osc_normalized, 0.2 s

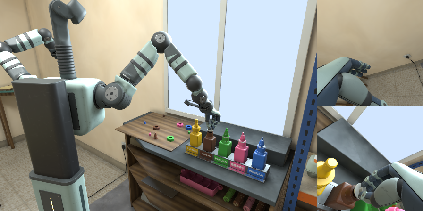R 257 -605 170, 0 0 -100, 75 -67 0, 5, tips 12 28 105, 20 47 106, 5 44 105, -9 35 51. L 441 330 394, 0 0 -100, -99 -17 0, 81, tips 13 10 103, 18 -89 104, 3 -89 105, -11 -90 102. Base. Camera -691 -614 593, 91 26 -32, 27 -96 -2

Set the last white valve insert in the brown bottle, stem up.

[0.001, 0.000, 0.002, 0.005, -0.009, 0.000, 1.00, 0.000, 0.000, 0.000, 0.000, 0.000, 0.000, 0.000, 0.000, 0.000, 0.000, 0.000, 0.000, 0.000, 0.000, 0.000, 0.000, 0.000, 0.000, -1.00, 0.000, 0.000, 0.000, 0.000, 0.000, 0.000, 0.000, 0.000, 0.000, 0.000, 0.000, 0.000, 0.000, 0.000, 0.000]
